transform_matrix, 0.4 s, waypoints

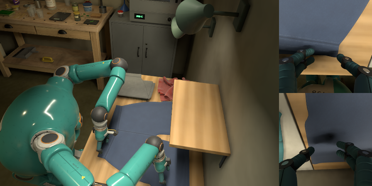R 567 -303 853, 27 -9 -96, 31 95 0, 51, tips 0 -35 146, 12 34 147, -12 34 147. L 281 -109 858, -2 -2 -100, -31 -95 2, 52, tips 0 35 145, 12 -34 147, -12 -34 147. Base. Camera 358 -749 1783, 12 74 -66, 99 -14 3
right matrix: -0.910 0.313 0.271 0.567 0.300 0.950 -0.092 -0.303 -0.286 -0.002 -0.958 0.853; gripper: 0.051; thumb: 0.000 -0.035 0.146; index: 0.012 0.034 0.147; middle: -0.012 0.034 0.147
left matrix: 0.951 -0.307 -0.018 0.281 -0.308 -0.951 -0.020 -0.109 -0.011 0.025 -1.000 0.858; gripper: 0.052; thumb: 0.000 0.035 0.145; index: 0.012 -0.034 0.147; middle: -0.012 -0.034 0.147
base: 0.000 0.000 0.000

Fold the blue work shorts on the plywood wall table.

right matrix: -0.950 0.313 0.011 0.648 0.313 0.950 -0.011 -0.351 -0.014 -0.007 -1.000 0.830; gripper: 0.052
left matrix: 0.951 -0.308 -0.018 0.280 -0.308 -0.951 -0.020 -0.110 -0.011 0.024 -1.000 0.826; thumb: 0.000 0.035 0.146
